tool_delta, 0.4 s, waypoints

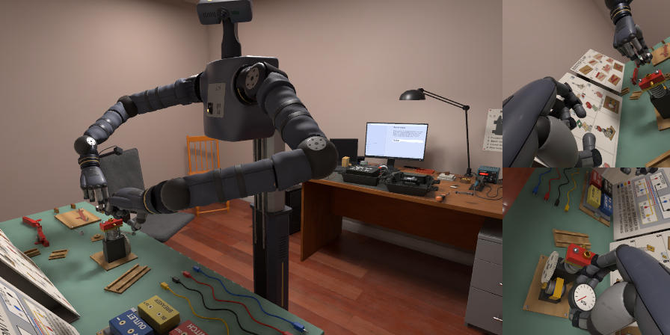R -514 365 1000, 0 100 0, 55 0 -84, 32, tips 15 22 124, 24 68 125, 6 70 126, -10 43 56, -22 41 51. L -332 310 736, -51 82 25, 74 57 -36, 11, tips 18 -28 106, 18 -66 108, 7 -43 75, -10 -40 66, -21 -39 60. Base. Camera 1383, 0 23 97, 100 2 0

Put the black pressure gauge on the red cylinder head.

R506548484500500435485t501515497i499492498m500492498r500500500l501499501 L500500500500500500499t500500500i500501500m500500499r500500500l500500500 B500500500
